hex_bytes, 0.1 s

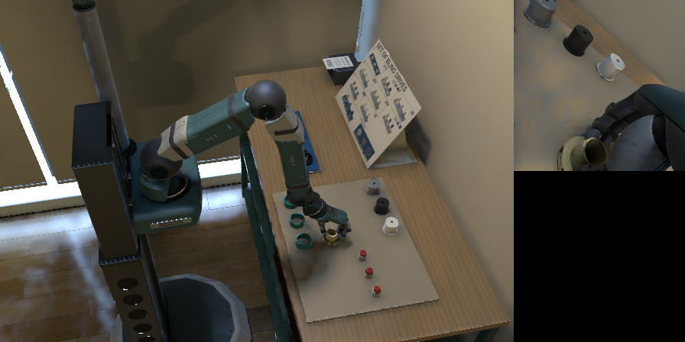R 223 1390 1058, 0 100 0, 100 0 0, 26, tips 15 24 124, 24 65 126, 6 66 125. Base. Camera 1434, -1 72 69, 100 1 0

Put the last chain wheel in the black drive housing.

8008007C1800800800E248008008007FD7EB7FE800800800800800800
